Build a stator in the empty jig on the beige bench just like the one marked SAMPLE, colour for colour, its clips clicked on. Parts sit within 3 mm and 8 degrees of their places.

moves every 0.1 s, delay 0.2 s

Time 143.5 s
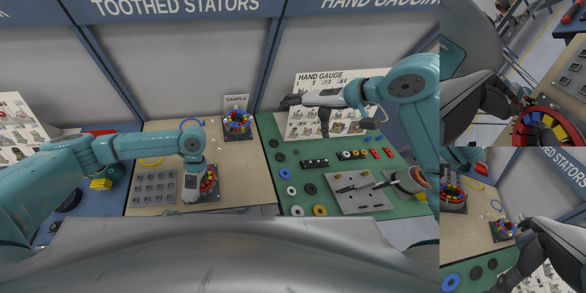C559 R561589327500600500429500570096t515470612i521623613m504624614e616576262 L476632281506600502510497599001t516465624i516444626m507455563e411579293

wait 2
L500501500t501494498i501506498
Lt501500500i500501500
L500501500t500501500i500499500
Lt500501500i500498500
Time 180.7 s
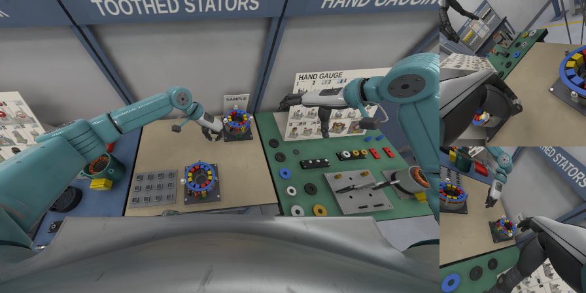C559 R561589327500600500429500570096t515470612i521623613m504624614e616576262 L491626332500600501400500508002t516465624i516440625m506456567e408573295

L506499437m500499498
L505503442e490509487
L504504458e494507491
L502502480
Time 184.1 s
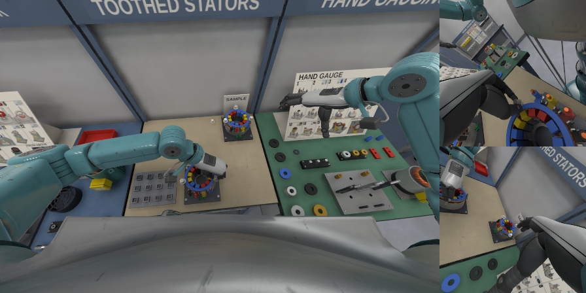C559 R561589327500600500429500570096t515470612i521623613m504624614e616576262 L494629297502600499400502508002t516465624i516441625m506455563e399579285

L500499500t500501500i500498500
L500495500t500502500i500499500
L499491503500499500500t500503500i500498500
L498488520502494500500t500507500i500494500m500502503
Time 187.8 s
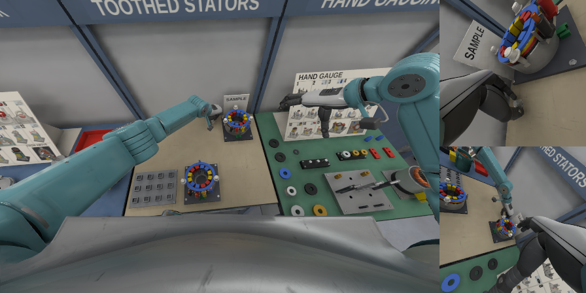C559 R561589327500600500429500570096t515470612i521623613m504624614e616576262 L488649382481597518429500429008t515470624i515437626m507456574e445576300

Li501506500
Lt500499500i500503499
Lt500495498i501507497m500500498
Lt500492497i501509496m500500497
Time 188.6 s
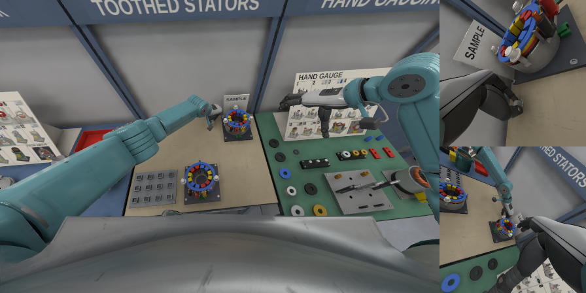C559 R561589327500600500429500570096t515470612i521623613m504624614e616576262 L488649382481597518429500429003t515468624i516443625m507456571e445576300

Lm500500497
hold
Lm500500497
hold
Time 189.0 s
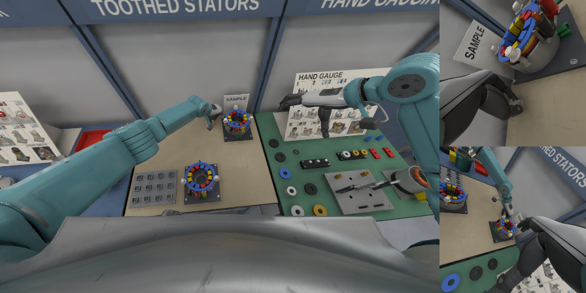C559 R561589327500600500429500570096t515470612i521623613m504624614e616576262 L488649382481597518429500429003t515467624i516442626m507456567e445576300

hold
Lm500500497
hold
L500498500
L500492500
L499480498500498500500
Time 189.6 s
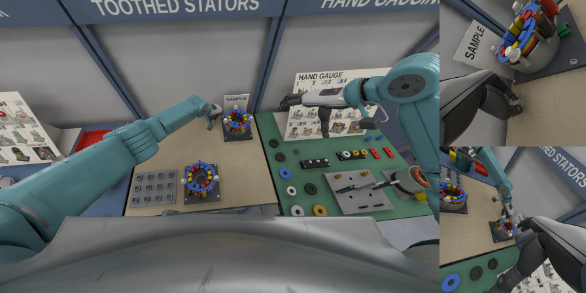C559 R561589327500600500429500570096t515470612i521623613m504624614e616576262 L488649382481597518429500429003t515467624i516442626m507455563e445576300

L499463493500495500500
L498455486500493500500e462494503
L495460471500490500500
L493469456499489500500
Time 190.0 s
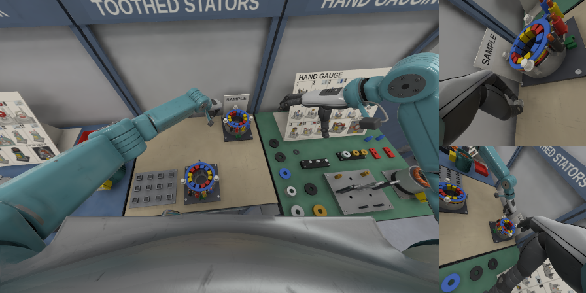C559 R561589327500600500429500570096t515470612i521623613m504624614e616576262 L487635379480596518434500425003t515467624i516442626m507456563e433575301

L491480445499488500500
L490489440499487500500
L490496437499487500500
L490498436499487500500e482515480
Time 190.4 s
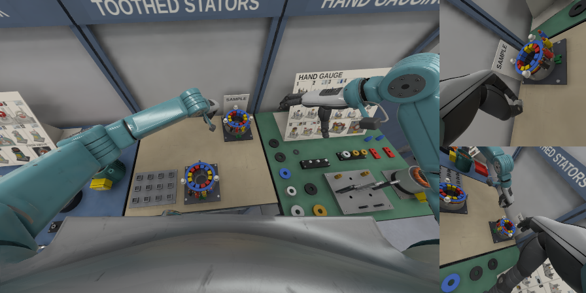C559 R561589327500600500429500570096t515470612i521623613m504624614e616576262 L484626358478597514448501415003t515467624i516442626m507456563e417579295

L490498435499487501500e487515481
L490498436499487501500e492516481
L491502440499488501500e496518481
L492505447499489501500e499517481
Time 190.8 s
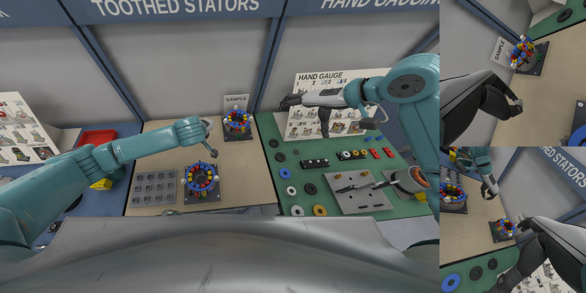C559 R561590327500600500429500570096t515470612i521623613m504624614e616576262 L479624331476597510464501407003t515467624i516442626m507456563e411586286

L495505467499493501500e501511488
L498503487
hold
hold
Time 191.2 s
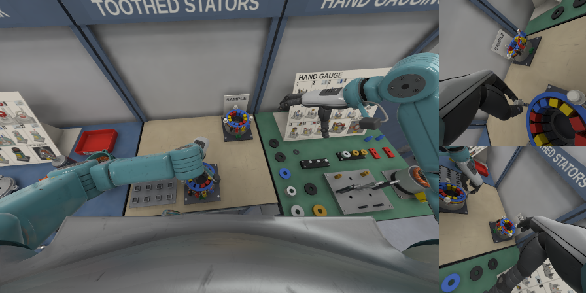C559 R561589327500600500429500570096t515470612i521623613m504624614e616576262 L477625316475597508474501403003t515467624i516442626m507456563e410591281

Lt502492498m500499499
L501501500500500499500
L501504500501500498500
L500505501501500497500
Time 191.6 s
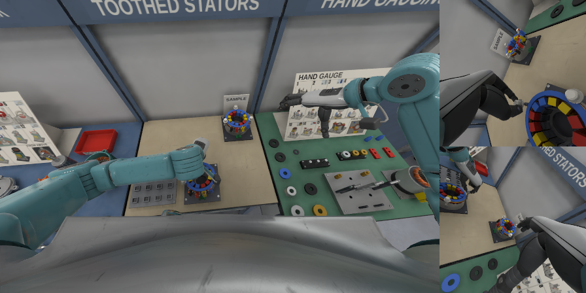C559 R561589327500600500429500570096t515470612i521623613m504624614e616576262 L477626316475597507474500403004t515467624i516442626m507455562e410591281

L500504501
L500505500
L500507500
L500507500
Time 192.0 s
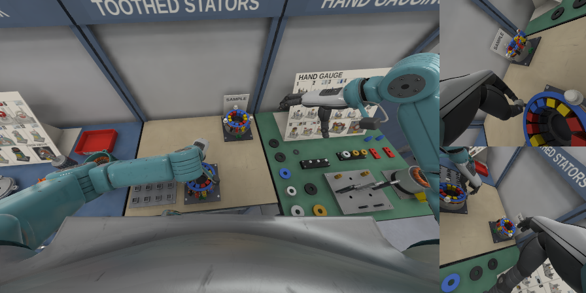C559 R561589327500600500429500570096t515470612i521623613m504624614e616576262 L477628316478597508474502403004t516467624i516442626m507455562e409591279

hold
hold
hold
L500505500499499498500t501490497i501510497m500500501
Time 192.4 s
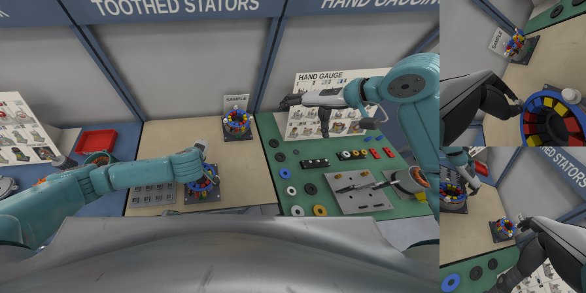C559 R561589327500600500429500570096t515470612i521623613m504624614e616576262 L477630316478597508474502403004t516467624i516442626m507455562e409592278

L499509500499499496500t502486495i503514495
L498511500498500494500t502485495
L498514499497500495500
L499513499498500497500t502486496i502515494
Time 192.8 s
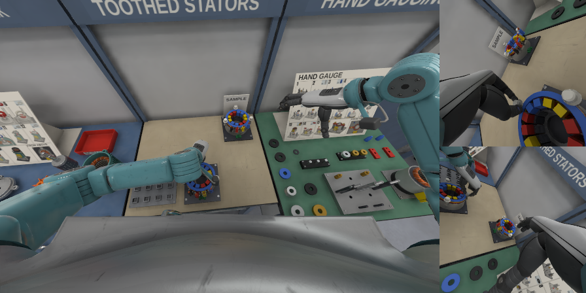C559 R561589327500600500429500570096t515470612i521623613m504624614e616576262 L477631317483598507475503403003t515467624i517443626m507455563e407592277

hold
L499508499
L498503499
L498499499
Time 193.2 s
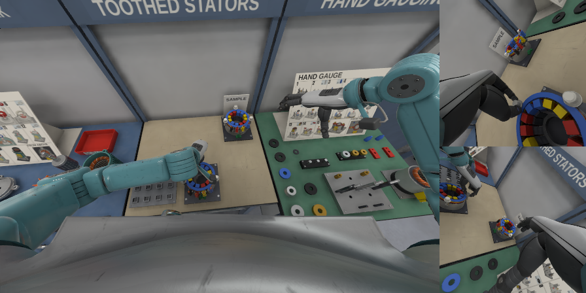C559 R561590327500600500429500570096t515470612i521623613m504624614e616576262 L477631317486599506475502403003t513467624i516443625m507455563e406592277

L499495499
L499495499
L500496500
hold
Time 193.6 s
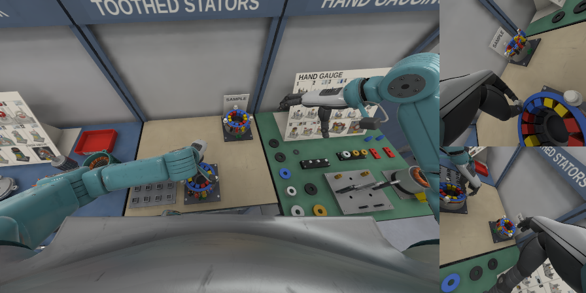C559 R561589327500600500429500570096t515470612i521623613m504624614e616576262 L477630316486599505475502403003t514467624i516443625m507455563e406591276

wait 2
L500500500t500492498i501507498
L500502500t500499500i500499500
Lt500501500
L500500500t500502500i500499500
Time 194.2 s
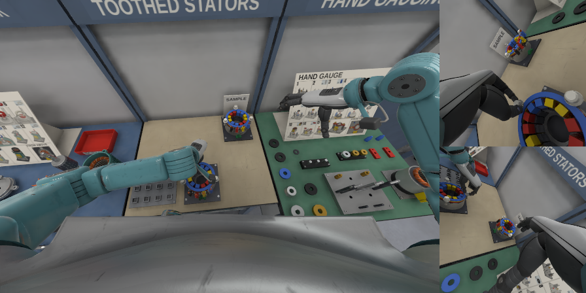C559 R561589327500600500429500570096t515470612i521623613m504624614e616576262 L477629316486599506475502403004t514468624i516443625m507455563e406591276

L500495500t501503500i500499500
L498488500499501500500i500498500
L485476502499504499500t500508500i499490499m500502503e481484505
L469466506499508498500t500512500i499485500m500500504
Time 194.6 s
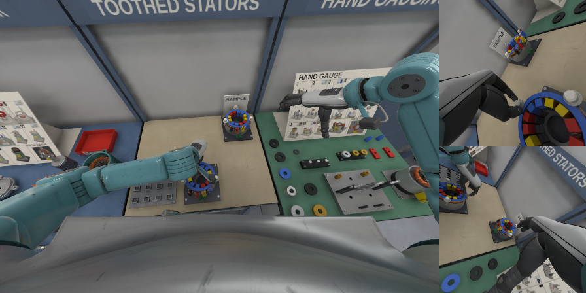C559 R561589327500600500429500570096t515470612i521623613m504624614e616576262 L477628316486599505475502403008t515470624i516440626m507454563e405591277

L451468509498512496500t500516500i499482500m499501507
L440475511497515495500t501511500m499500506
L435478511497517495500m500500505
L435478511496517495500t500502500m500501504
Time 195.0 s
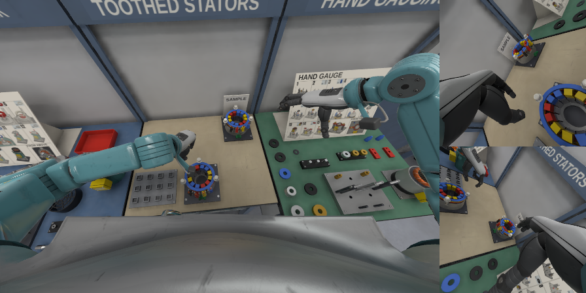C559 R561590327500600500429500570096t515470612i521623613m504624614e616576261 L462616319490599505462501408028t515483625i515424626m506456569e383575271

L435478512496516495500
L439479513496515495500
L461486509498509496500m500500501
L485494504
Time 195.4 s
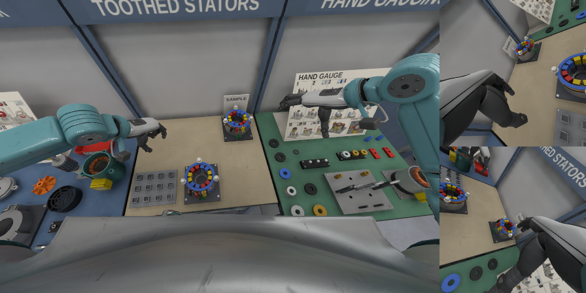C559 R561590327500600500429500570096t515470612i521623613m504624614e616576262 L435607323497600501441499420033t515487625i515420625m506457574e365551255

hold
hold
hold
hold
